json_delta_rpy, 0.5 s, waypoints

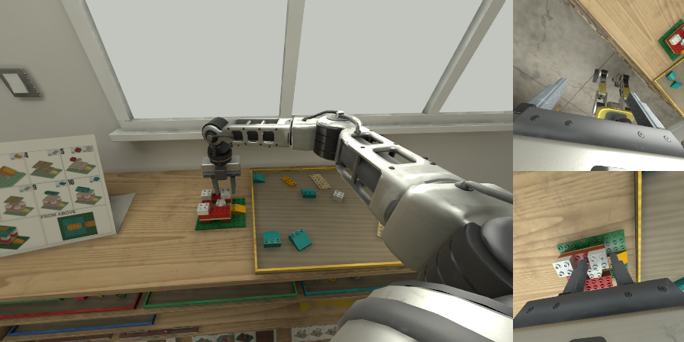R 535 -197 78, 1 -1 -100, -48 -88 0, 43. L 338 221 397, 0 0 -100, 0 -100 0, 110. Base. Head -33 35. Camera 114 -48 460, 69 -45 -57, -54 -84 0

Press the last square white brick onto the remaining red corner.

{"right": {"position": {"x": -10.1, "y": -18.2, "z": 32.5}, "rotation": {"roll": -0.1, "pitch": -0.2, "yaw": -1.4}}, "left": {"position": {"x": 0.0, "y": 0.0, "z": -0.1}}}
